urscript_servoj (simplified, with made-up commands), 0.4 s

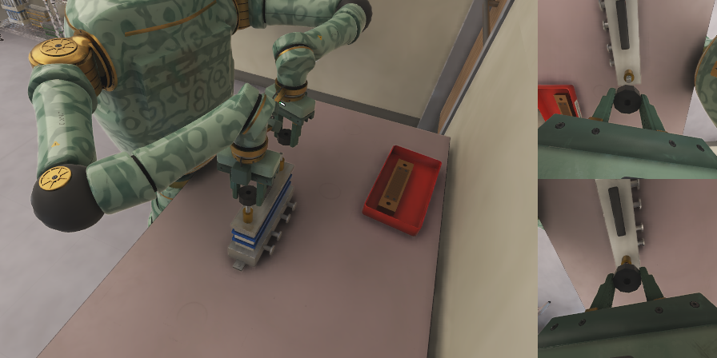R joints 89 37 -81 116 129 -120 13, 405 -131 214, 0 0 -100, 96 29 0, 42. L joints 99 26 -90 119 130 -111 33, 360 67 226, 0 1 -100, -100 10 0, 41. Torso joints 380. Base. Camera 705 -496 752, -40 57 -72, 79 61 5
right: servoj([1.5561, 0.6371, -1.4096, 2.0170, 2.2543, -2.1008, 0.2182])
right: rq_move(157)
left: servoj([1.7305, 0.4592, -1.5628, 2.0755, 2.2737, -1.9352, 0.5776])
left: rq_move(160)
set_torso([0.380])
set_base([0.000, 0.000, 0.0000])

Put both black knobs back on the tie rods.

right: servoj([1.5359, 0.6363, -1.4142, 2.0238, 2.2242, -2.0889, 0.2211])
right: rq_move(180)
left: servoj([1.6799, 0.4147, -1.5765, 2.0540, 2.2062, -1.9097, 0.5698])
left: rq_move(183)
set_base([0.000, 0.000, -0.0001])
